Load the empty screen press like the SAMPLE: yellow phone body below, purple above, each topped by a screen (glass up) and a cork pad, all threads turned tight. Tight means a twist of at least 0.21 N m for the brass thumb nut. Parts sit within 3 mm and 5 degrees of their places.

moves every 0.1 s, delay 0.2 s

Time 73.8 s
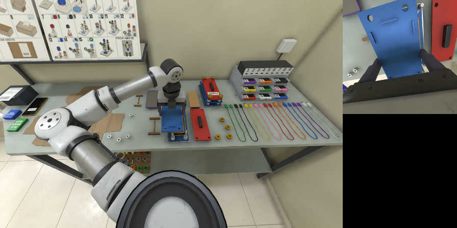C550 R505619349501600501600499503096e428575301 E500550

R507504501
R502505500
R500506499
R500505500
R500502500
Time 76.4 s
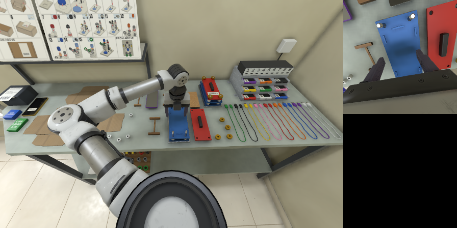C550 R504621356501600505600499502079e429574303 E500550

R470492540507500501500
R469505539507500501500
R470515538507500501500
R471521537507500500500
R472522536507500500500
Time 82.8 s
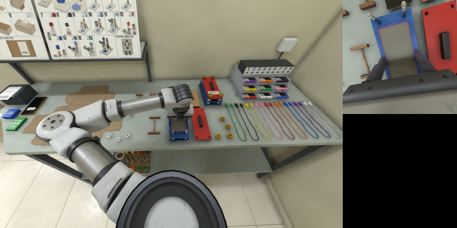C550 R509629349499595532600500502072e426577298 E500550

hold
hold
R500499500
R500490501
R500480505499500500497
R501477518496500500500e508491511
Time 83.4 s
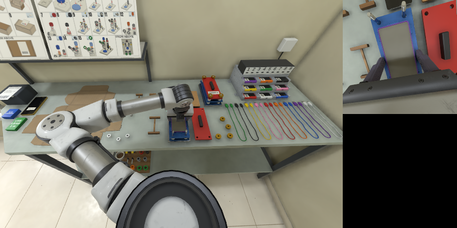C550 R509627349499595532600500502079e426576298 E500550

R503478533494500500500e515492520
R505480542492500500500e521489526
R505483544492499500500e525490528
R504497544492499500500
R504512545493500500500
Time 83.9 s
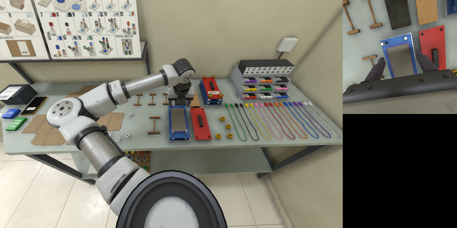C550 R511615366499598520600500502076e434570309 E500550

R504521544493500500500
R504524543493500500500
R504525541493500500500
R504523537494500500500
R503519529495500500500
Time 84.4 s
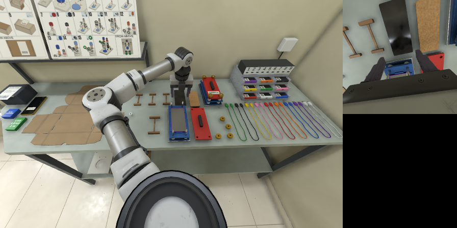C550 R513625390500600505600500503076e450574322 E500550

R502513521497500500500
R500507511
hold
R500501500
hold
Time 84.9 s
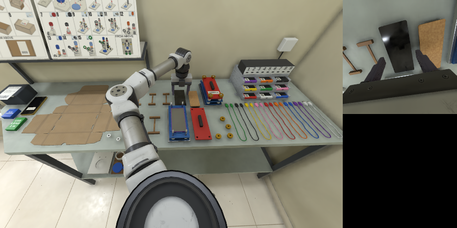C550 R514631399500600500600500503076e460576327 E500550

hold
hold
R500508500
R500516500
R500517500501500500500
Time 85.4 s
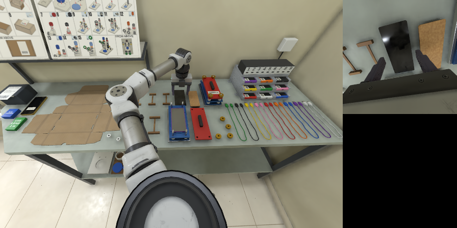C550 R514632399500600500600500503076e459577328 E500550

R499513500
R499507500
hold
hold
R500500500500500499486
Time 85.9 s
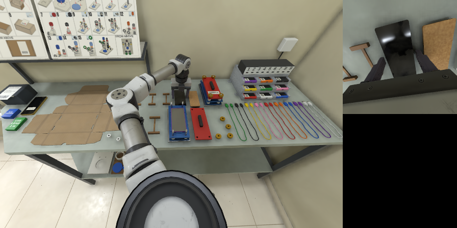C550 R514638399500600501600500503076e459580327 E500550

hold
hold
hold
hold
hold
hold
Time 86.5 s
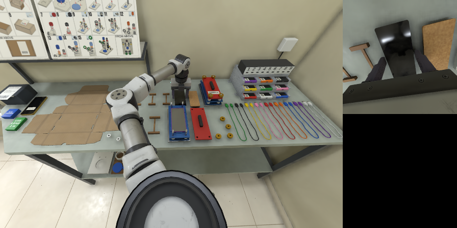C550 R514638399501600501600499503067e459580327 E500550

R500500500500500501493
hold
R500500500500500500504
hold
hold
hold
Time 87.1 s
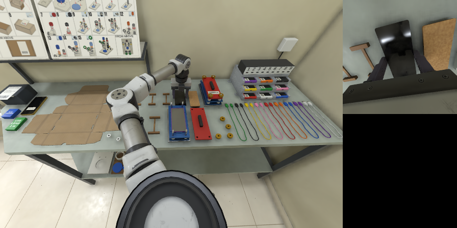C550 R514638399500600501600500503067e459580327 E500550

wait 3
R500489500
R500477500
R500464500
R500457500
R500453497
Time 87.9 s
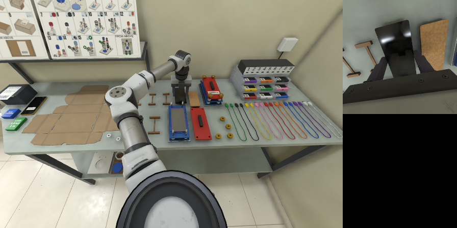C550 R514629399500600501600500503067e459575327 E500550

R498457490
R495473474e482490489
R493491458e469502482
R492501451
R492501450
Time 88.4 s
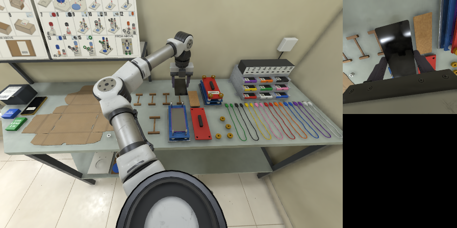C550 R512612389500600502600500503067e451568322 E500550

R492502449
R492502449
R492502450
R493504452
R494515462
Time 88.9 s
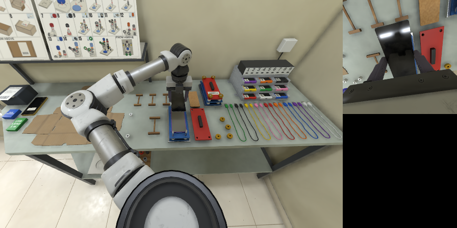C550 R508613362500600502600500503067e435570309 E500550

R496527475
R499529487
R500523496
R500512500
R500504500
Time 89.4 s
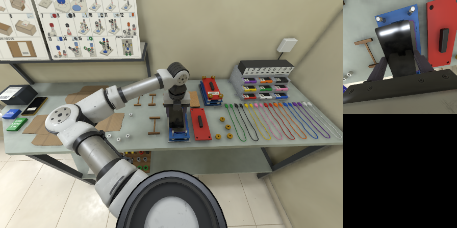C550 R506624350500600501600500503067e429576303 E500550

hold
hold
R506503498
R511505497500500499500
R509507498
R503507499
